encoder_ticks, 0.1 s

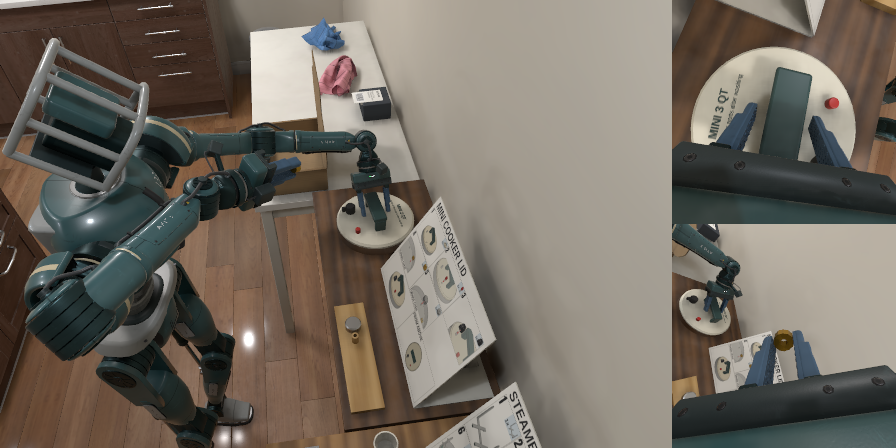R joints 145 36 -113 126 55 -26 -167, 421 43 520, 62 73 -28, 41 0 91, 23. L joints 54 42 -41 44 -91 81 -84, 579 380 76, 17 -51 -84, -95 -31 0, 64. Torso joints 502. Base. Camera 610 -749 1196, -9 69 -72, 100 8 -5
3699,2452,766,3478,2677,1754,145,23,2658,2525,1578,2544,1010,2966,1088,64,502,0,0,2048

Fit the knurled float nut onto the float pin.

3700,2452,765,3478,2679,1755,144,0,2658,2526,1578,2545,1010,2966,1088,24,502,0,0,2048
